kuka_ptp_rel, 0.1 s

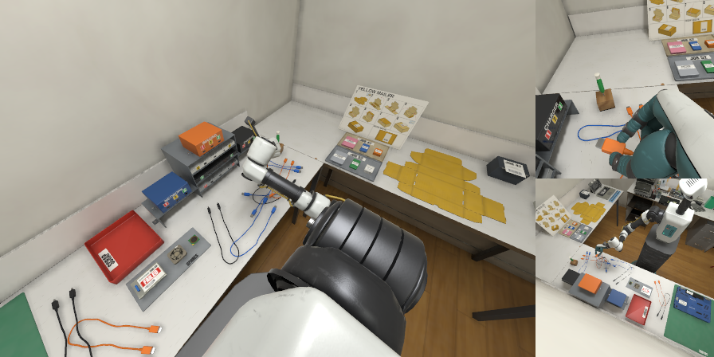R joints 1 39 112 -8 -89 125, 449 -509 260, 67 -11 -74, -21 -98 -4, 5, tips 15 32 125, 16 58 125, 6 45 63, -10 43 56, -22 42 51. Torso joints 448. Base. Head -50 48. Camera 41 -66 748, 43 -51 -75, -77 -64 0

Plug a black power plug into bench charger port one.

GRIP(0.0)
